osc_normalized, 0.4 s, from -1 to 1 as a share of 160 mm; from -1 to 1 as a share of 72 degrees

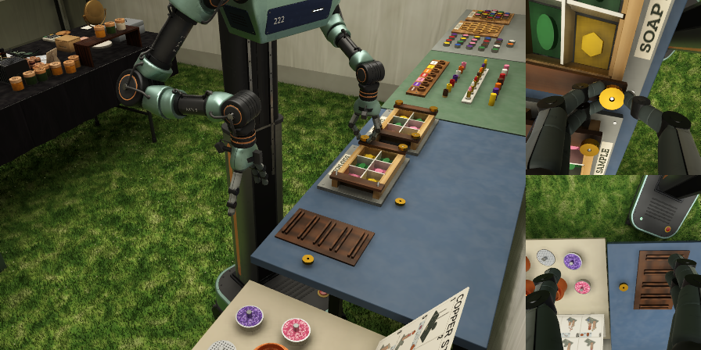R 269 -309 192, 0 0 -100, -38 92 0, 126, tips 0 -75 146, 12 74 147, -12 74 147. L 129 305 73, 0 0 -100, -87 -50 0, 20, tips 0 19 145, 12 -18 146, -12 -18 146. Base. Camera 1067 -865 881, -67 51 -55, 62 78 -4

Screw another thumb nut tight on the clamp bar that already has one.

[0.000, 0.000, 0.000, 0.000, 0.000, 0.000, -1.00, 0.000, 0.000, 0.000, 0.000, 0.000, 0.000, 0.000, 0.000, 0.000, 0.001, 0.009, -0.001, 0.001, -0.001, -0.674, 0.92, 0.000, 0.010, 0.006, 0.000, -0.007, -0.004, 0.000, 0.000, 0.000, 0.000, 0.000, 0.000]
